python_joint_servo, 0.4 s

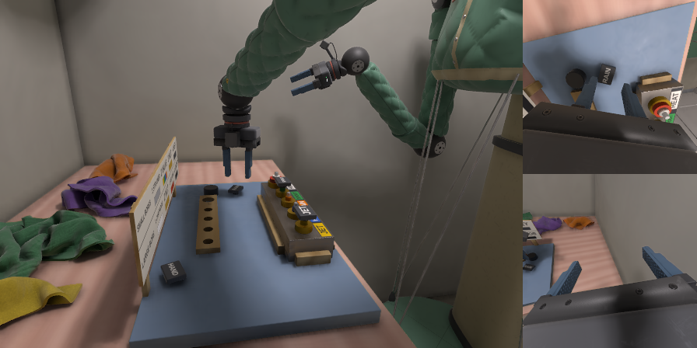R joints -7 8 -24 141 -26 -70 5, 595 -127 300, 93 -6 -37, 7 -94 34, 110. L joints 73 44 -102 100 72 -69 -37, 728 212 84, -1 0 -100, -99 13 1, 45. Torso joints 885. Camera 578 941 322, 11 -94 -31, -99 -12 1
right.servo_j([-0.114, 0.143, -0.417, 2.459, -0.458, -1.218, 0.081])
right.gripper.move(0.110)
left.servo_j([1.271, 0.773, -1.779, 1.749, 1.265, -1.212, -0.648])
left.gripper.move(0.045)
torso.move(0.885)

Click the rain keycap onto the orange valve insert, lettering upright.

right.servo_j([-0.114, 0.144, -0.417, 2.459, -0.457, -1.217, 0.081])
left.servo_j([1.251, 0.757, -1.780, 1.717, 1.253, -1.189, -0.677])
